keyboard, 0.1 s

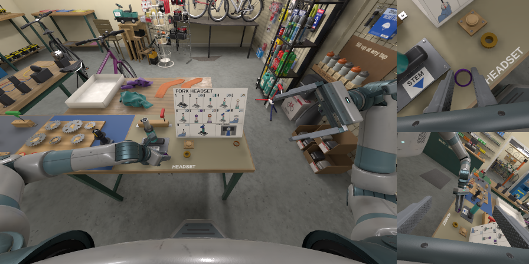R 273 286 300, -96 27 -9, -19 -40 89, 128. L -177 624 356, 28 86 43, 84 0 -54, 35. Base. Head 0 50. Camera 676, 0 77 64, 100 0 0

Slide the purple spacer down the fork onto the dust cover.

L> a5 r22 w7 q1 x11
